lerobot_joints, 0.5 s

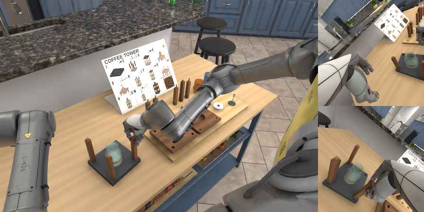R joints 49 23 -77 102 13 -90 96, 593 17 142, 3 0 -100, 99 -12 3, 9, tips 16 32 134, 17 65 136, 7 49 68, -11 46 60. L joints 47 55 -44 93 70 -58 0, 726 287 262, 0 0 -100, -77 64 0, 60, tips 12 -13 134, 26 -89 135, 7 -89 135, -11 -44 71. Torso joints 861. Base. Camera 186 463 836, 42 -64 -65, -83 -56 2
{"right_j1.pos": 49.0, "right_j2.pos": 22.5, "right_j3.pos": -77.3, "right_j4.pos": 102.2, "right_j5.pos": 12.7, "right_j6.pos": -89.8, "right_j7.pos": 95.5, "right_grip.pos": 8, "right_thumb_x.pos": 15.5, "right_thumb_y.pos": 32.2, "right_thumb_z.pos": 134.4, "right_index_x.pos": 17.2, "right_index_y.pos": 65.4, "right_index_z.pos": 135.6, "right_middle_x.pos": 7.4, "right_middle_y.pos": 48.6, "right_middle_z.pos": 68.0, "right_ring_x.pos": -10.8, "right_ring_y.pos": 46.3, "right_ring_z.pos": 60.2, "left_j1.pos": 47.1, "left_j2.pos": 55.0, "left_j3.pos": -43.7, "left_j4.pos": 93.3, "left_j5.pos": 70.5, "left_j6.pos": -58.1, "left_j7.pos": 0.2, "left_grip.pos": 58, "left_thumb_x.pos": 12.4, "left_thumb_y.pos": -12.9, "left_thumb_z.pos": 133.6, "left_index_x.pos": 25.7, "left_index_y.pos": -88.7, "left_index_z.pos": 135.1, "left_middle_x.pos": 6.6, "left_middle_y.pos": -88.8, "left_middle_z.pos": 135.1, "left_ring_x.pos": -10.7, "left_ring_y.pos": -43.8, "left_ring_z.pos": 71.4, "t1.pos": 860.7, "forward.pos": 0.0, "left.pos": 0.0, "turn_left.pos": 0.0}

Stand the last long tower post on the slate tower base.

{"right_j1.pos": 51.8, "right_j2.pos": 26.4, "right_j3.pos": -72.6, "right_j4.pos": 110.7, "right_j5.pos": 17.5, "right_j6.pos": -96.0, "right_j7.pos": 93.3, "right_grip.pos": 17, "right_thumb_x.pos": 14.4, "right_thumb_y.pos": 26.5, "right_thumb_z.pos": 134.4, "right_index_x.pos": 16.0, "right_index_y.pos": 73.8, "right_index_z.pos": 135.8, "right_middle_x.pos": 6.4, "right_middle_y.pos": 46.7, "right_middle_z.pos": 77.5, "right_ring_x.pos": -10.7, "right_ring_y.pos": 43.8, "right_ring_z.pos": 70.6, "left_j1.pos": 47.2, "left_j2.pos": 55.0, "left_j3.pos": -43.7, "left_j4.pos": 93.3, "left_j5.pos": 70.4, "left_j6.pos": -58.1, "left_j7.pos": 0.2, "left_grip.pos": 58, "left_thumb_x.pos": 12.6, "left_thumb_y.pos": -12.1, "left_thumb_z.pos": 133.6, "left_index_x.pos": 25.2, "left_index_y.pos": -89.3, "left_index_z.pos": 134.9, "left_middle_x.pos": 6.6, "left_middle_y.pos": -88.6, "left_middle_z.pos": 134.8, "left_ring_x.pos": -10.7, "left_ring_y.pos": -43.8, "left_ring_z.pos": 71.5, "t1.pos": 861.0, "forward.pos": 0.0, "left.pos": 0.0, "turn_left.pos": 0.0}
